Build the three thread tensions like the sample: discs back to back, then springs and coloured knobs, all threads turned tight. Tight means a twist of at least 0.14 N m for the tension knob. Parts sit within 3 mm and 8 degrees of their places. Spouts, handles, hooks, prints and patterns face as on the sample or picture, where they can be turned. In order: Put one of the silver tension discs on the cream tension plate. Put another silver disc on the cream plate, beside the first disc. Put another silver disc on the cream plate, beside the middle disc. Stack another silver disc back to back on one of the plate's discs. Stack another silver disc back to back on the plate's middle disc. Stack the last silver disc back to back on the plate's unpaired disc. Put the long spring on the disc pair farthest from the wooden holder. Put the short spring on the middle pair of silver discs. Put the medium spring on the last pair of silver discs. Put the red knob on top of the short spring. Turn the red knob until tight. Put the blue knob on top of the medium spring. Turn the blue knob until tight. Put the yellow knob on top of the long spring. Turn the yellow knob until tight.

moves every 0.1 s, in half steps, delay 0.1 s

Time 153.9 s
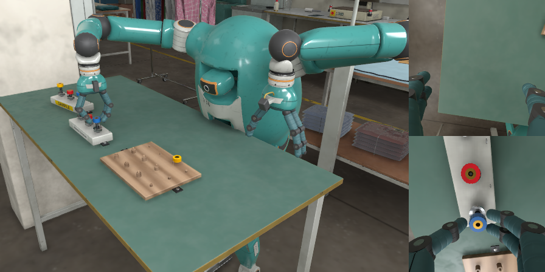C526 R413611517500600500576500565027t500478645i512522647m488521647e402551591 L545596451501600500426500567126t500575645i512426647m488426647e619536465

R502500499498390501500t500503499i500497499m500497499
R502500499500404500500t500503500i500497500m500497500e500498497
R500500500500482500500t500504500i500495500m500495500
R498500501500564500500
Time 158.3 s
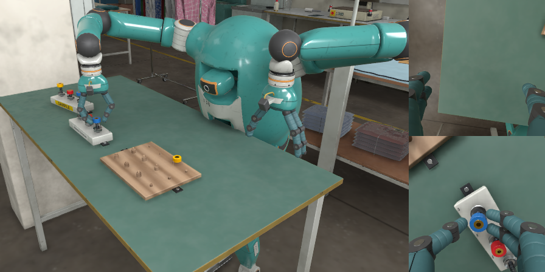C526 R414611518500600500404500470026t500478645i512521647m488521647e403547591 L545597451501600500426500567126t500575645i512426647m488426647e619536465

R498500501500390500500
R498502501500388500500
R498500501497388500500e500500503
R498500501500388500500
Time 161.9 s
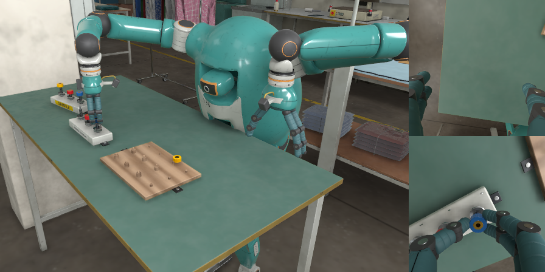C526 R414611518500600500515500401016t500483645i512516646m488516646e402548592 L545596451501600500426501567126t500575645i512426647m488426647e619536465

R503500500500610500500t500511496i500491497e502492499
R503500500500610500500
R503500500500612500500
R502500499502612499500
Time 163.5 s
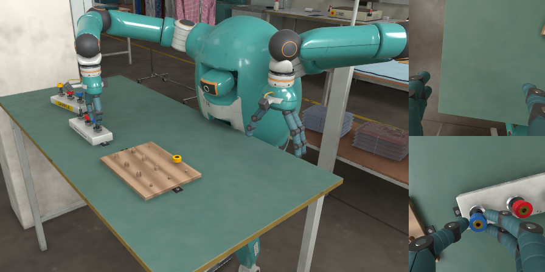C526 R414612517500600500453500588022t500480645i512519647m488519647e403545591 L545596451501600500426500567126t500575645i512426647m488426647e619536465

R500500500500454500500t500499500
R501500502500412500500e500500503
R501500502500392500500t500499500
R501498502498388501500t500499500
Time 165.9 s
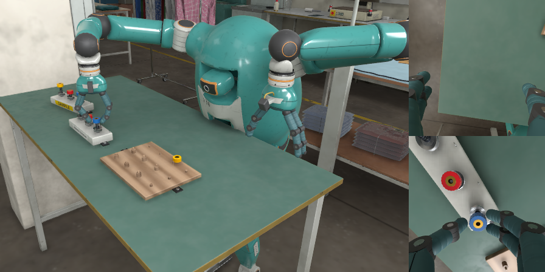C526 R413611517500600500596500528026t500478645i512521647m488521647e402550591 L546596451501600500426500567126t500575645i512426647m488426647e619536465

R502500499500390500500e500500497
R502502499500390500500t500503500i500497500m500497500
R502500499500388500500i500498499m500497499
R500500500500404500500i500497500m500497500
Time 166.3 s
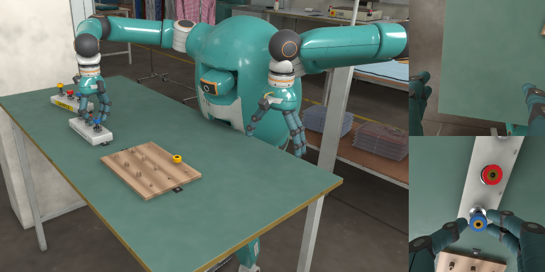C526 R414611517500600500534500594024t500479645i512520647m488520647e402552591 L546596451501600500426500567126t500575645i512426647m488426647e619536465

R500500500500482500500t500504500i500495500m500495500e500496503
R500500500500564500500t500504500
R498500501500604500500t500504500i500496500m500500501
R498500501500610500500t500502499i500499499m500497499
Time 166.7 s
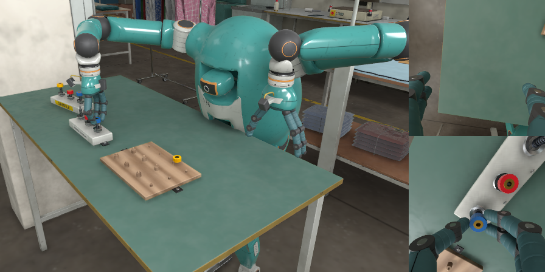C526 R414611517500600500528500596018t500482645i512517647m488517647e402552591 L545596451501600500426500567126t500575645i512426647m488426647e619536465

R498500501500612500500t500507497i500495498m500493497e501492502
R498500501500612500500t500512495i500492497m500489496
R498500501500610500500t500512495i500491497
R498500501500612500500t500512495e500494500
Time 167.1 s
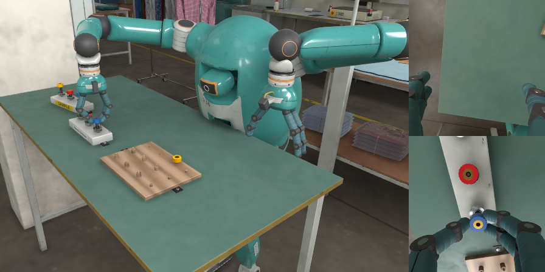C526 R413612517500600500594500534016t500483645i512516646m488516646e402551592 L546596451501600500426500567126t500575645i512426647m488426647e619536465

R500500503502612499500i500491497
R501500502502610499500
R501498502500610500500
R501500502500612500500e501490502
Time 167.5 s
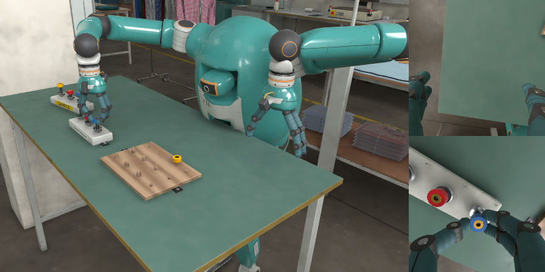C526 R413612518500600500593500463016t500483645i512516646m488516646e402550592 L545596451501600500426500567126t500575645i512426647m488426647e619536465

R501500502500612500500
R501498502502612499500
R503500500502612499500
R503500500500610500500e502490499
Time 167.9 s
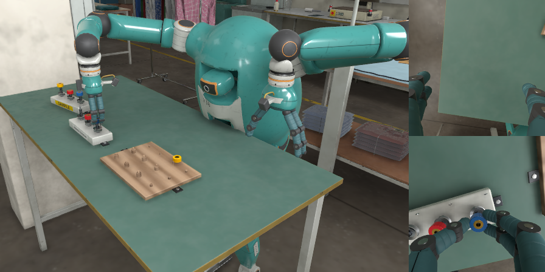C526 R413612518500600500534500406016t500483645i512516646m488516646e402549592 L546596451501600500426500567126t500575645i512426647m488426647e619536465

R503498500500610500500
R503500500500610500500
R502500499500612500500
R502500499502612499500e502492496
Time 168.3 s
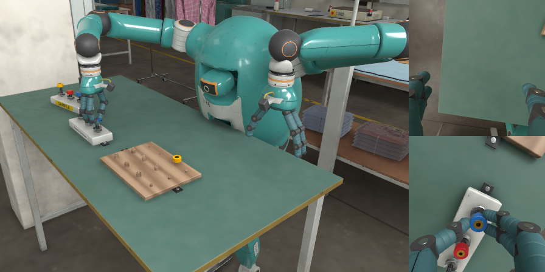C526 R414612518500600500454500411016t500483645i512516646m488516646e403548592 L545596451501600500426500567126t500575645i512426647m488426647e619536465

R502500499502610499500
R502500499500610500500
R502500499500610500500
R500500497500612500500e502492496
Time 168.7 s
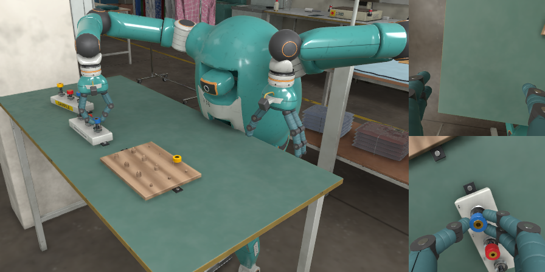C526 R414612518500600500403500474016t500483645i512516646m488516646e403546592 L545596451501600500426500567126t500575645i512426647m488426647e619536465

R500500497502612499500
R500500497500612500500t500509497i500493498m500492498
R499500498500610500500t500503499i500498499m500497499e502492499
R499500498500602500500t500499500i500501500m500501500
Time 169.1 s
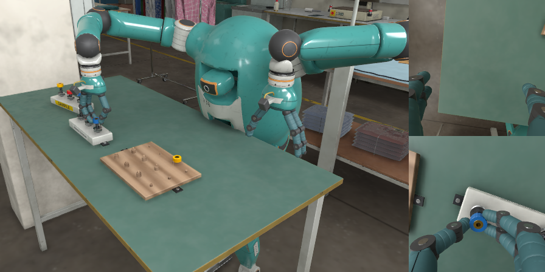C526 R414612517500600500417500555016t500483645i512516646m488516647e403545591 L545596451501600500426500567126t500575645i512426647m488426647e619536465

R499500498500564500500t500498500i500502500m500502500
R500500500500524500500t500497500i500503500m500503500
Ri500503500
Rm500502500
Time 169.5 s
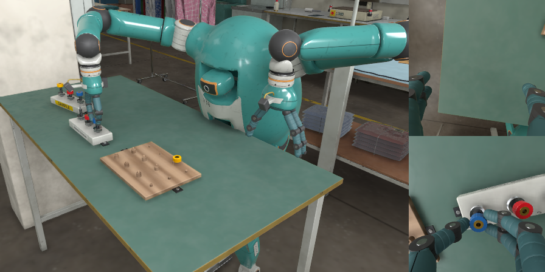C526 R414612517500600500453500588020t500481645i512518646m488519647e403544591 L545596451501600500426500567126t500575645i512426647m488426647e619536465

R500500500500492500500m500502500
R500500500500454500500t500499500i500501500
R501500502500412500500i500501500
R501500502500392500500t500499500e500500500
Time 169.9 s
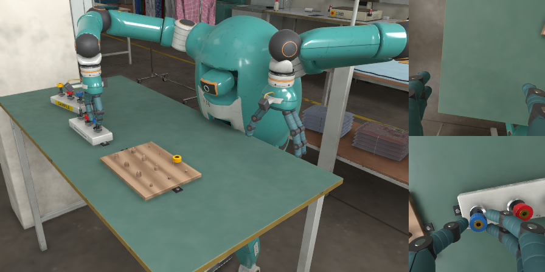C526 R414612517500600500440500580024t500479645i512520647m488521647e403545591 L546596451501600500426500567126t500575645i512426647m488426647e619536465

R501500502500390500500t500499500
R501498502500390500500
R500502503500390500500
R498500501500390500500e500502503
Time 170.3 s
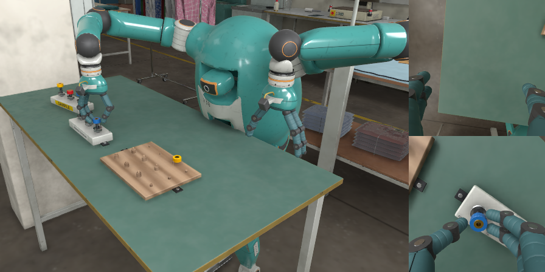C526 R414611517500600500401500511026t500478645i512521647m488521647e403546591 L546596451501600500426500567126t500575645i512426647m488426647e619536465

R498500501500388500500
R498500501499388498500
R500502503500390500500
R498498501498390501500e498504504
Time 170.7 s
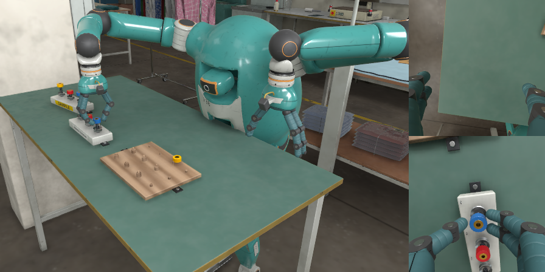C526 R414612518500600500425501434026t500478645i512521647m488521647e403547592 L546596451501600500426500567126t500575645i512426647m488426647e619536465

R497500500500388500500
R497500500500390500500e500502500
R497498500500388500500
R497500500500388500500
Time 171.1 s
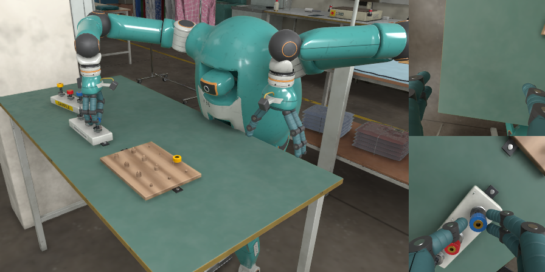C526 R414611518500600500498500400026t500478645i512521647m488521647e402548592 L545596451501600500426501567126t500575645i512426647m488426647e619536465

R499504498500388500500e499504498
R500500497498390501500
R500500500500388500500
R499498498500388500500
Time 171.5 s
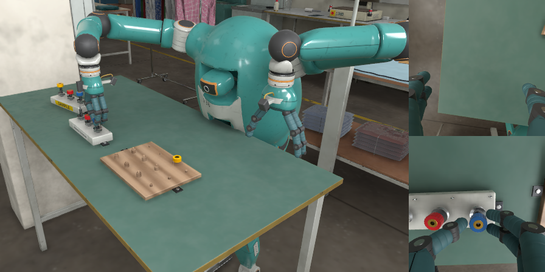C526 R413612518500600500573500431026t500478645i512521647m488521647e402549592 L545597451501600500426500567126t500575645i512426647m488426647e618536465

R500500497500390500500e500504500
R500500497500390500500
R499500498500388500500e500500500
R500502500500390500500
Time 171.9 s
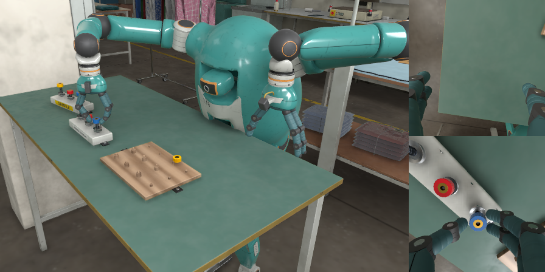C526 R413611517500600500600500508026t500478645i512521647m488521647e402551591 L545596451501600500426500567126t500575645i512426647m488426647e619536465

R502498499498390501500
R502500499498388501500
R502500499500388500500t500503500i500497500m500497500e500500500
R502500499500390500500t500503499i500497499m500497499
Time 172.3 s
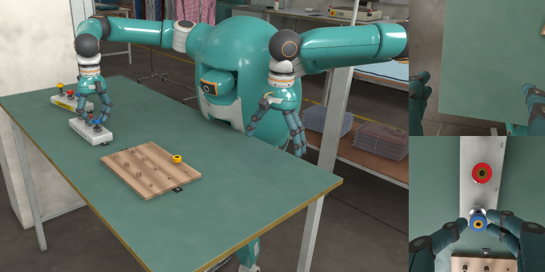C526 R413611517500600500561500579026t500478645i512521647m488521647e402552591 L545596451501600500426500567126t500575645i512426647m488426647e619536465

R502500499500406500500t500502500i500497500m500496500
R501502502500482500500t500504500i500495500m500495500
R500500500500564500500e501492502
R497500500500604500500t500501500i500501500m500501500
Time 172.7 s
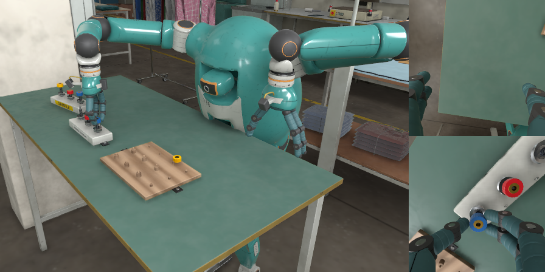C526 R414612517500600500511500599020t500481645i512518646m488518647e402552591 L546596451501600500426500567126t500575645i512426647m488426647e619536465

R497500500500610500500t500503499i500498499m500497499
R498500501500610500500t500508497i500493497m500492497
R498500501500610500500t500511496i500490497m500488496e500494503
R500500500500612500500t500511496i500491497
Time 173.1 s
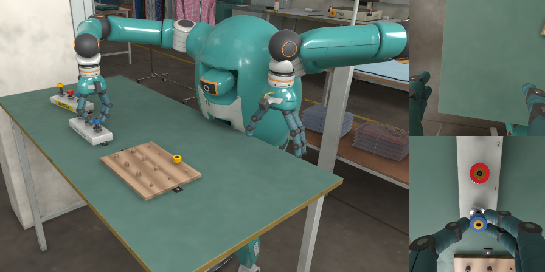C526 R413612517500600500579500562018t500482645i512517646m488517647e402551591 L545597451501600500426500567126t500575645i512426647m488426647e619536465

R500498500500610500500t500511496i500490497m500489496
R498498501500612500500i500491497e501492502
R498500501500612500500
R500500500500612500500
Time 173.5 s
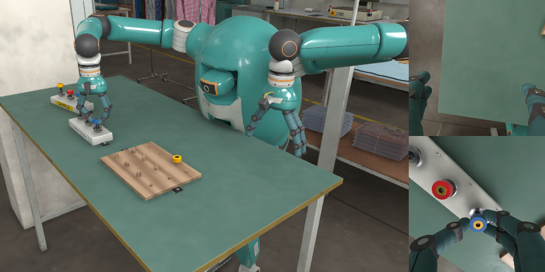C526 R413612518500600500598500483016t500483645i512516646m488516646e402550592 L545596451501600500426501567126t500575645i512426647m488426647e619536465

R500500500499612498500e500496503
R501500502499612498500
R501500502502612499500
R500500500502612499500e502490496
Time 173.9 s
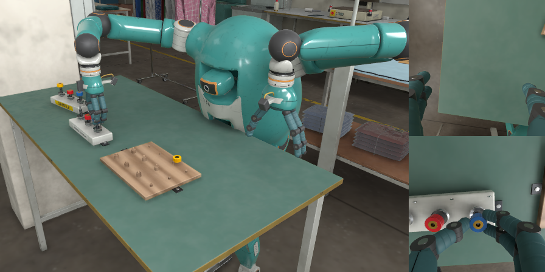C526 R413612518500600499553500415015t500483645i512516646m488516646e402549592 L545596451501600500426500567126t500575645i512426647m488426647e619536465

R500500500500612500500
R501498502500610500500
R501500502502610499500
R502500499502612499500e502490499
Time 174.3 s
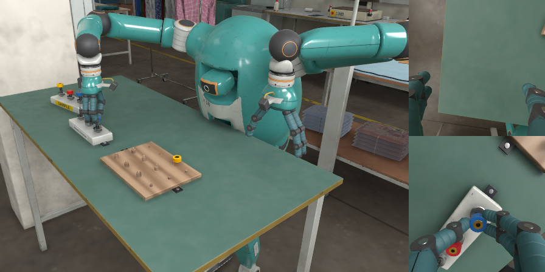C526 R414612518500600500474500404016t500483645i512516646m488516646e403548592 L546596451501600500426500567126t500575645i512426647m488426647e619536465

R502500499500612500500
R502500499500612500500
R502500499502610499500
R502500499502612499500
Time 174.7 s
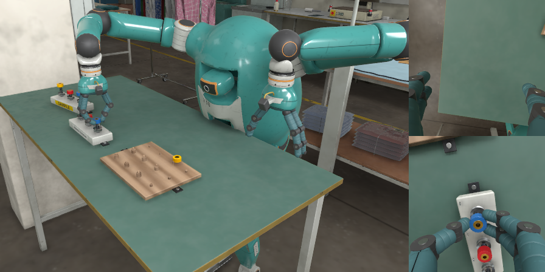C526 R414612518500600500406500465015t500483645i512516646m488516646e403547591 L545596451501600500426500567126t500575645i512426647m488426647e619536465

R502500499500612500500e502490499
R502500499500612500500
R502500499500610500500t500509497i500494498m500493498
R500500500502610499500t500503499i500498499m500497499
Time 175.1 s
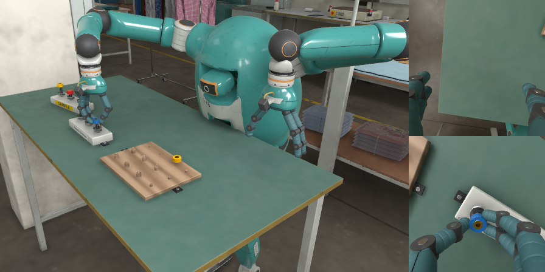C526 R414612517500600500407500537015t500483645i512516646m488516646e403545591 L545597451501600500426501567126t500575645i512426647m488426647e619536465

R500500500502604499500t500499500i500501500m500501500e504488495
R502500499500564500500t500498500i500502500m500502500
R502500499500522500500t500497500i500503500m500503500
R500500500500504500500t500497500
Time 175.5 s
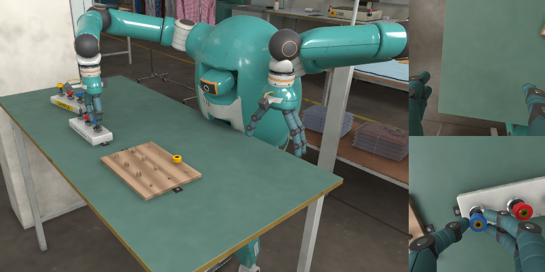C526 R414612517500600500451500587019t500481645i512517646m488518647e403544591 L545596451501600500426500567126t500575645i512426647m488426647e619535465

Rt500498500i500502500m500502500
hold
R500500500500492500500t500499500m500502500
R501500502500452500500i500501500
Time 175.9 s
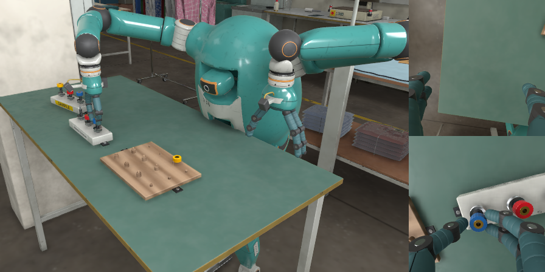C526 R414612517500600500453500588024t500479645i512520646m488520647e403544591 L546596451501600500426500567126t500575645i512426647m488426647e619536465

R501500502500412500500
R501500502500392500500i500501500
R501502502498390501500
R500500500498388501500e500500503
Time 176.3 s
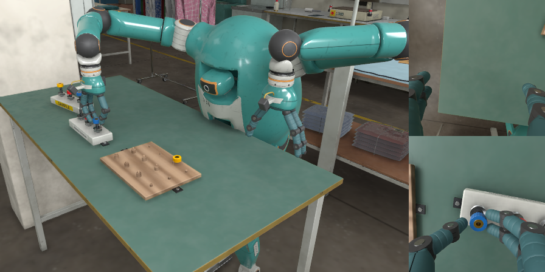C526 R414612517500600500414500551026t500478645i512521646m488521647e403545591 L545596451501600500426500567126t500575645i512426647m488426647e619536465

R498500501500390500500
R500500503500388500500
R500502503500388500500
R498500501500388500500
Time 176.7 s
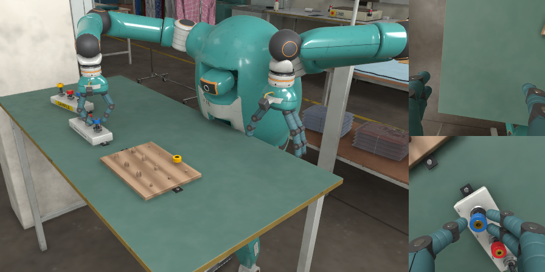C526 R414612518500600500404500470026t500478645i512521646m488521647e403547591 L546596451501600500426500567126t500575645i512426647m488426647e619536465

R498500501500390500500e500498500
R498500501500388500500
R497498500498390501500
R497500500498390501500
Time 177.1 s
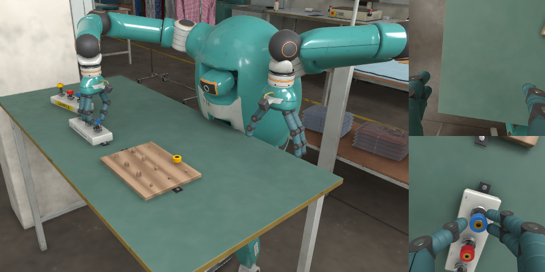C526 R414612518500600500458500409026t500478645i512521646m488521647e403547592 L545597451501600500426500567126t500575645i512426647m488426647e619536465

R497500500500390500500
R500500500500388500500e500500497
R499500498500388500500
R499500498500390500500
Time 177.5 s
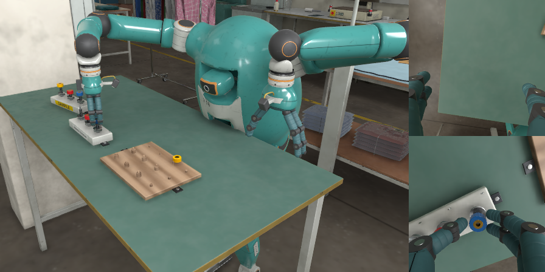C526 R413612518500600500539500408026t500478645i512521646m488521647e402549592 L545596451501600500426500567126t500575645i512426647m488426647e619536465

R499500498500388500500
R499500498500388500500e500500497
R499500498500390500500
R500500497498388501500
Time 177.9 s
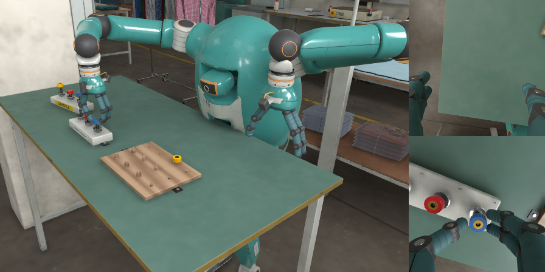C526 R413612518500600500594500467026t500478645i512521646m488521647e402550592 L545596451501600500426500567126t500575645i512426647m488426647e619536465

R502502499500388500500
R502500499500390500500e500502497
R500498497500390500500t500503500i500497500m500497500
R502498499498390501500t500506498i500496499m500495498
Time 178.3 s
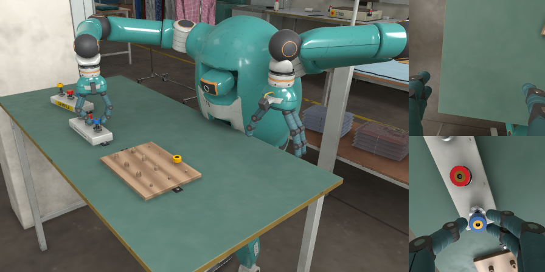C526 R413612517500600500582500557026t500478645i512521646m488521647e402551591 L545596451501600500426501567126t500575645i512426647m488426647e619536465

R500502500498404501500t500503500i500497500m500496500
R500502500500480500500t500504500i500496500m500495500e500498500
R500500500502562499500t500498501i500501501m500501501
R498500501500600500500t500510496i500492497m500493497
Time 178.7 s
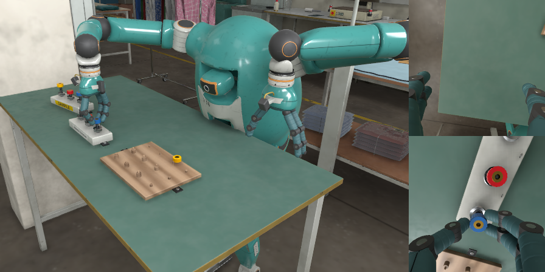C526 R414612517500600500550500587019t500482645i512518646m488517646e402552591 L545596451501600500426500567126t500575645i512426647m488426647e619536465

R498500501500608500500t500519491i500486494m500485494
R498500501500608500500t500522489i500484493m500483492e501490502
R500500503500608500500t500519491i500486494m500486494
R500498503500608500500t500519491i500485494m500485494
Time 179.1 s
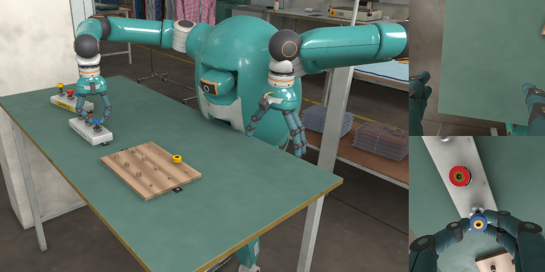C526 R413612517500600500596500527015t500484644i512516645m488515646e402551591 L545596451501600500426501567126t500575645i512426647m488426647e619536465

R500498503502608499500t500520491
R501498502502608499500t500522490i500483494m500484494e500494500
R502498503500608500500
R504498502500606500500t500522489i500482493m500483493
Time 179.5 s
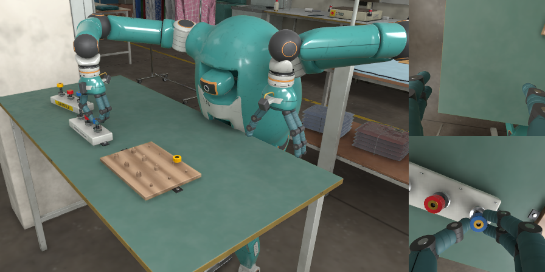C526 R413612518500600500586500448014t500484644i512516645m488515645e402550591 L545597451501600500426500567126t500575645i512426647m488426647e619536465

R503500500500608500500t500524488i500481492m500481492e501492502
R503500500500610500500t500526485i500478490m500479490
R503498500500608500500t500527485m500479490
R504500499502606499500
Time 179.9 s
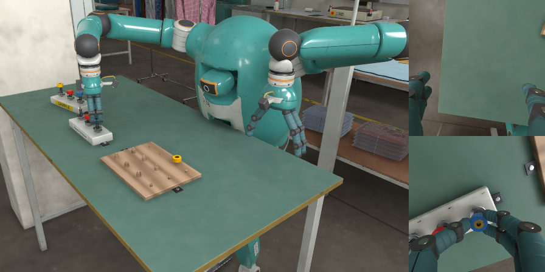C526 R413612518500600500512500401014t500485644i512516646m488515646e402549592 L545596451501600500426501567126t500575645i512426647m488426647e619536465

R504500499502606499500e502490499
R503498498500608500500
R503498498500608500500
R503500498500610500500
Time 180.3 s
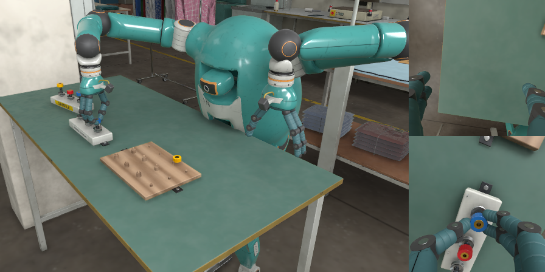C526 R414612518500600500445500416014t500485644i512516646m488515645e403547592 L545596451501600500426501567126t500575645i512426647m488426647e619536465

R502500496500610500500e502490499
R500500497500610500500
R498498501502604499500i500483493m500475489
R500498503502566499500
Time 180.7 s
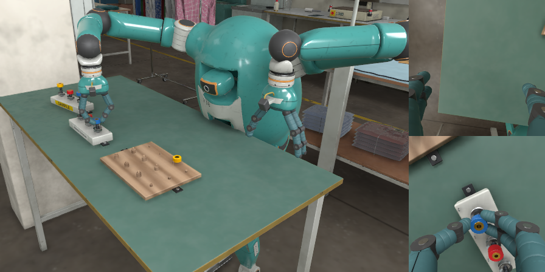C526 R414612517500600500402500481013t500485644i512513645m488517646e403546591 L546597451501600500426500567126t500575645i512426647m488426647e619536465

R500500503500526500500
hold
hold
R499498506t500520490i500488495m500479492
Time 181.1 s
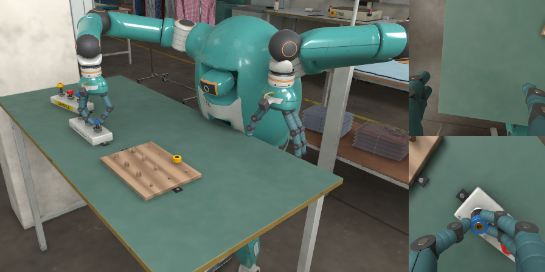C526 R414612517500600499400500510013t500485644i512512645m488518646e403546591 L545597451501600500426500567126t500575645i512426647m488426647e619536465

R499496506t500507497i500496498m500493498
Rt500499500i500501500m500501500
R499494506t500498500i500502500m500502500
R501482504502496499500t500497500i500503500m500503500
R505468504502488499500t500497500i500504500m500503500
R525462490500478500500t500497500i500502499
